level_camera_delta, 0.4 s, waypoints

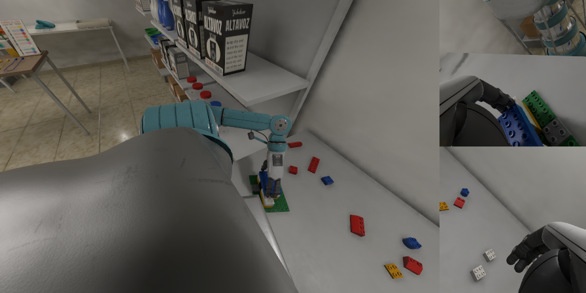R 449 347 -289, 0 100 0, 88 0 48, 51, tips 15 14 124, 21 80 125, 4 79 125. L 181 514 275, -3 100 1, -4 -1 100, 96, tips 15 9 124, 23 -102 126, 6 -102 126. Base. Head 78 49. Camera 584, 0 75 66, 100 0 0

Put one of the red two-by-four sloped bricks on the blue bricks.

R500500500500500500501t500499500i500500500m500500500 L507467508500501500500t500503500i500498499m500496500 B500499500
